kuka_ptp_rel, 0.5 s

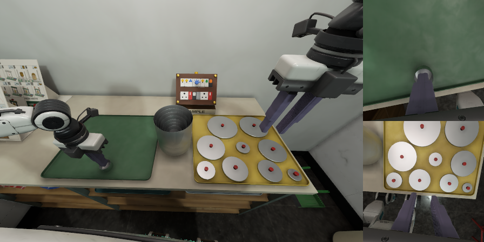R joints 123 50 -97 113 -64 98 -117, 380 -210 268, 0 0 -100, 0 -100 0, 32. L joints 112 79 -126 128 84 -76 49, 333 338 47, 0 0 -100, 0 -100 0, 0. Torso joints 356. Base. Head 6 46. Camera 150 8 506, 69 7 -72, 10 -100 0

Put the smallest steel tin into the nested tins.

L: PTP_REL {A1 -1.15, A2 -0.39, A3 -0.45, A4 -0.28, A5 -1.01, A6 1.22, A7 0.32}
L: GRIP(13.0)
